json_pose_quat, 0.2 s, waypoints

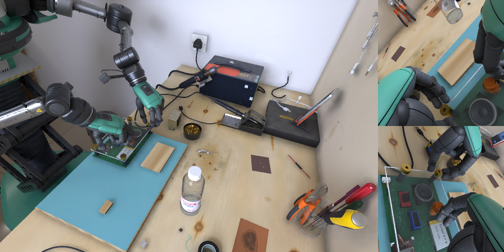R 548 -30 60, 1 0 -100, 63 78 0, 51, tips 15 14 124, 24 80 125, 7 80 125, -10 40 66, -21 39 59. L 587 103 65, 0 -1 -100, -97 24 0, 20, tips 15 -30 125, 24 -64 125, 6 -65 125, -10 -40 66, -21 -39 59. Base. Camera 926 -399 558, -27 72 -64, 91 41 7
{"right": {"position": [0.548, -0.030, 0.060], "rotation": [0.005, 0.333, 0.943, 0.000], "gripper": 0.051, "thumb": [0.015, 0.014, 0.124], "index": [0.024, 0.080, 0.125], "middle": [0.007, 0.080, 0.125], "ring": [-0.010, 0.040, 0.066], "little": [-0.021, 0.039, 0.059]}, "left": {"position": [0.587, 0.103, 0.065], "rotation": [0.004, 0.617, -0.787, 0.003], "gripper": 0.020, "thumb": [0.015, -0.030, 0.125], "index": [0.024, -0.064, 0.125], "middle": [0.006, -0.065, 0.125], "ring": [-0.010, -0.040, 0.066], "little": [-0.021, -0.039, 0.059]}, "base": [0.000, 0.000, 0.000]}

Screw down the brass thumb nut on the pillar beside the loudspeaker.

{"right": {"position": [0.547, -0.031, 0.053], "rotation": [0.004, 0.332, 0.943, -0.004], "gripper": 0.050, "thumb": [0.015, 0.016, 0.124]}, "left": {"position": [0.588, 0.102, 0.064], "rotation": [0.004, 0.696, -0.718, 0.003], "index": [0.024, -0.064, 0.126], "ring": [-0.010, -0.040, 0.065], "little": [-0.021, -0.040, 0.059]}}
